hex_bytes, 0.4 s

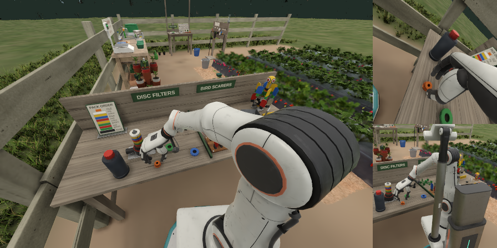R -168 610 374, -1 100 0, -100 -1 -7, 47, tips 22 32 176, 34 101 178, 9 101 178, -14 59 84, -31 56 77. Base. Camera 670, 0 68 74, 100 0 0

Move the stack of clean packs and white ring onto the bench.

78E8843588008008008417FD7D38037FD81C8018008278038047EE854803801807800800800
